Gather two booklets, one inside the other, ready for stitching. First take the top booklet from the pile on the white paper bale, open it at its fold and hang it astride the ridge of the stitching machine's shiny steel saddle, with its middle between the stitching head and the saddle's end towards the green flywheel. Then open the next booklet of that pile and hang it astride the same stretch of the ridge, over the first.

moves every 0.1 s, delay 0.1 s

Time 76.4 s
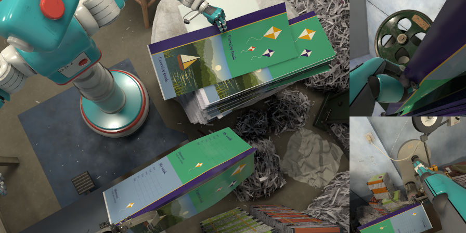C582 R425645251595532498493514401020t537569549i517594564m503602567r488597563l473582556e370677255 L543751364561559446456581538000t510474581i517465584m504464585r493472537l486473534e475715393

Le513484502
Le514484500
L500499500e513486499
L501496498499501498500e509491498
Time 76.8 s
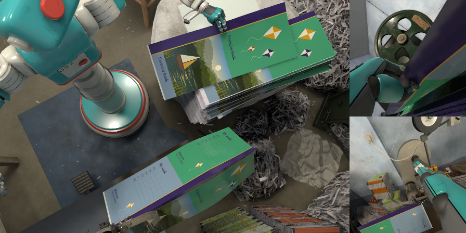C582 R425645251595532498493514401020t537569549i517594564m503602567r488597563l473582556e370677255 L543751364561559446456581539000t510474581i517465584m504464585r493472537l486473534e480709393

L501493495498502496500e504496499
L502489493498503495500e502498500
L503487492498503495500
L503485491497504494500
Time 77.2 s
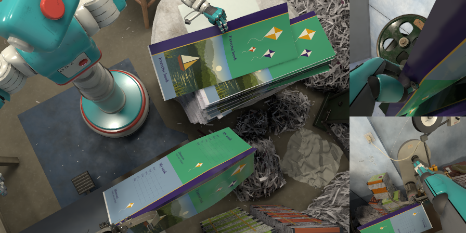C582 R425645251595532498493514401020t537569549i517594564m503602567r488597563l473582556e370677255 L544747362562554443462584538000t510474581i517465584m504464585r493472537l486473534e481708392

L503484489497504494500
L505483488497504494500
L506482488497503494500
L507481486497503495500
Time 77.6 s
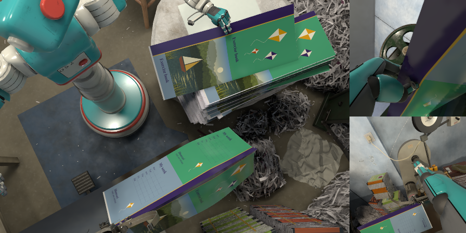C582 R425645251595532498493514401020t537569549i517594564m503602567r488597563l473582556e370677255 L546740357563546437472589536000t510474581i517465584m504464585r493472537l486473534e483706392

L508480484498503496500
L510478481498503495500
L512477479498502495500
L513475478498502497500
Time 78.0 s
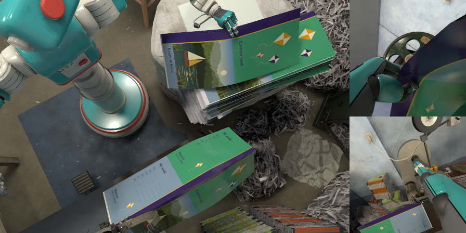C582 R425645251595532498493514401020t537569549i517594564m503602567r488597563l473582556e370677255 L550732350563540434478591534000t510474581i517465583m504463585r493472537l486473534e485704391

L512474478499501498500m496526479
L508472476501500500500
L503471474503499501500
L499469472506498503500e497502503
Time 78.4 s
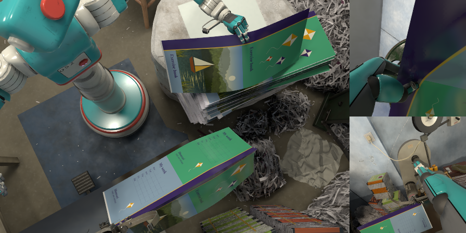C582 R425645251595532498493514401020t537569549i517594564m503602567r488597563l473582556e370677255 L555719339563539433481592535000t510474581i517466583m505463585r493472537l486473534e489700389

L497467470507497504500
L495468470508496504500
L494471470509496505500
L493474471509497505500
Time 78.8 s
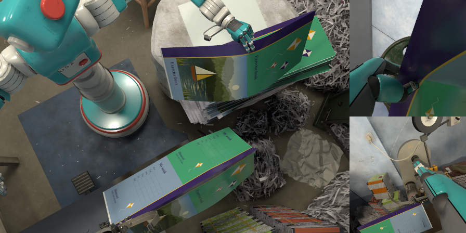C582 R425645251595532498493514401020t537569549i517594564m503602567r488597563l473582556e370677255 L555706326564549441474586544000t510474581i517466583m505463585r493472537l486473534e488704388

L492477471509498505500
L492478470510497505500
L493478469510496505500
L494480471509496505500e521472483
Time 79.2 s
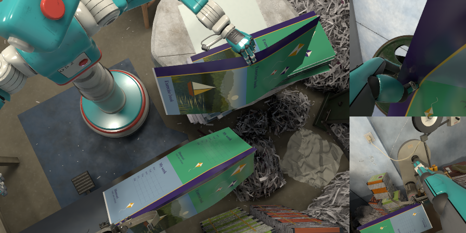C582 R425645251595532498493514401020t537569549i517594564m503602567r488597563l473582556e370677255 L552696313562562452466577554000t510474581i517466583m505463585r493472537l486473534e495705379

L496485478508496504500e517472485
L498489484508496504500e513483483
L498490484508496504500
L496488478510496505500
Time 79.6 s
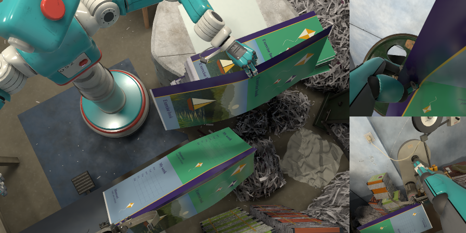C582 R425645251595532498493514401020t537569549i517594564m503602567r488597563l473582556e370677255 L551691305560570463458568560000t510474581i517466583m505463585r493472537l486473534e500698374

L495486472513496507500
L494484469515495508500
L493484468515495508500
L494485470514495507500
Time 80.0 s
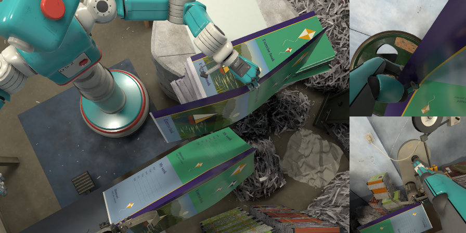C582 R425645251595532498493514401020t537569549i517594564m503602567r488597563l473582556e370677255 L550686293554583484446548569000t510474581i517465583m505464585r493472537l486473534e506696348

L495487471513495506500
L497490473511496505500
L498492474507497504500t507464468
L499495476503497501500
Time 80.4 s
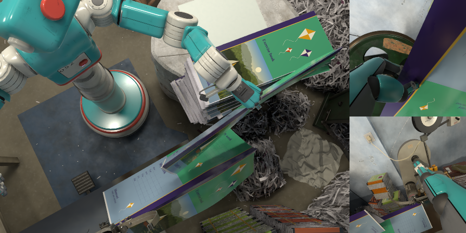C582 R425645251595532498493514401020t537569549i517594564m503602567r488597563l473582556e370677255 L548681281546589503438530572000t510474581i517465583m505464585r493472537l486473534e502686330

L500497477499498498500
L501499477495498494500
L501500477492498490500
L502500481491498490500
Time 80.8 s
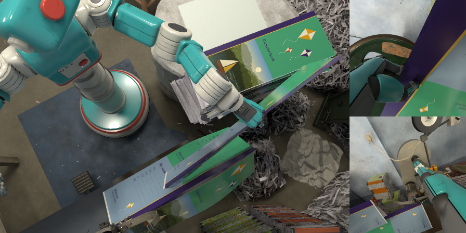C582 R425645251595532498493514401020t537569549i517594564m503602567r488597563l473582556e370677255 L549680270551586502437535569000t510474581i517465583m505464585r493472537l486473534e498684322

L502500485493498492500
L501500490496498496500
L501500494498499498500
L501500497
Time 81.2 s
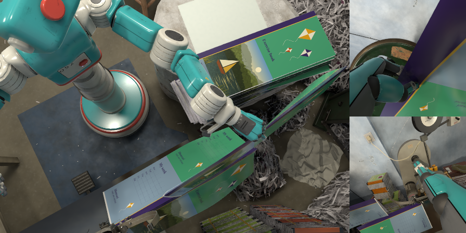C582 R425645251595532498493514401020t537569549i517594564m503602567r488597563l473582556e370677255 L550680264559581497439547564000t510474581i517466583m505464585r493472537l486473534e496683319

L500500498
L500499498
hold
L499500500
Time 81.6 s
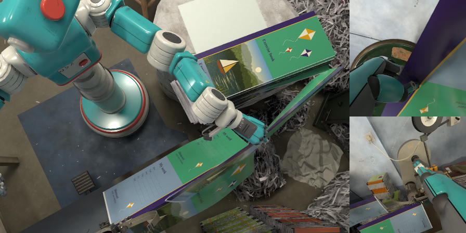C582 R425645251595532498493514401020t537569549i517594564m503602567r488597563l473582556e370677255 L551680262559581496439547564000t510474581i517465583m505464585r493472537l486473534e495682317

hold
hold
hold
hold
